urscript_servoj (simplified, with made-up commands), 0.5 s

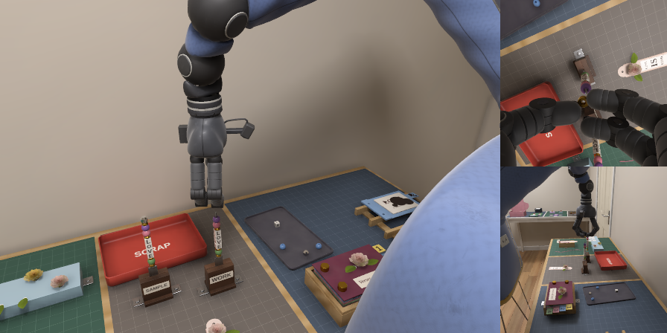R joints 128 11 -102 119 -67 31 49, 539 113 230, 0 -1 -100, -87 49 0, 2, tips 0 -14 159, 15 12 160, -15 8 158. Torso joints 598. Camera -29 330 609, 78 -42 -46, -48 -88 -1
servoj([2.2396, 0.1930, -1.7886, 2.0762, -1.1750, 0.5355, 0.8609])
rq_move(252)
set_thumb([0.000, -0.014, 0.159])
set_index([0.015, 0.012, 0.160])
set_middle([-0.015, 0.008, 0.158])
set_torso([0.598])

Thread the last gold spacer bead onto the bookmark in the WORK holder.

servoj([2.2414, 0.1923, -1.7915, 2.0791, -1.1596, 0.5313, 0.8696])
rq_move(255)
set_thumb([0.000, -0.011, 0.157])
set_index([0.015, 0.007, 0.157])
set_middle([-0.015, 0.009, 0.158])
